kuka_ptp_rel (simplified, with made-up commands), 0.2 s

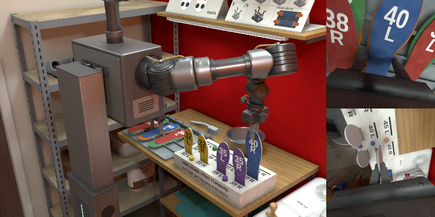R joints 105 47 -124 113 -65 1 -114, 468 -347 1016, 0 1 -100, 100 -7 0, 4. L joints 72 34 -124 69 -44 0 -51, 519 368 773, 0 0 -100, -1 -100 0, 68. Torso joints 861. Base. Camera -682 -1155 1722, 59 71 -39, 76 -65 -4

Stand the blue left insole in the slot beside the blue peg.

R: PTP_REL {A1 -0.63, A2 -0.08, A3 -0.06, A4 -0.23, A5 0.36, A6 -0.48, A7 -0.14}
R: GRIP(0.3)
L: PTP_REL {A1 -0.01, A2 0.06, A3 -0.01, A4 -0.01, A5 0.04, A6 0.02, A7 -0.06}
L: GRIP(60.8)
